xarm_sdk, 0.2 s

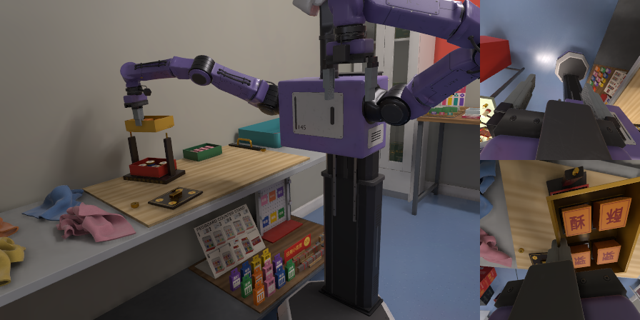R 400 -721 279, -1 1 -100, -94 -33 1, 4. L 350 240 409, 0 0 -100, 0 -100 0, 94. Base. Camera 1107 660 510, -65 -70 -28, -72 69 -8
right.set_servo_cartesian([399.9, -721.3, 279.4, 179.6, 0.5, -70.9])
right.set_gripper_position(39)
left.set_servo_cartesian([350.0, 239.8, 409.4, 180.0, 0.0, 0.0])
left.set_gripper_position(850)
base.move(0.0, 0.0, 0.0)

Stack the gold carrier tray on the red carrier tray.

right.set_servo_cartesian([414.3, -725.4, 235.7, 179.4, -0.1, -70.5])
right.set_gripper_position(3)
left.set_servo_cartesian([350.1, 239.9, 409.3, 180.0, 0.0, 0.0])
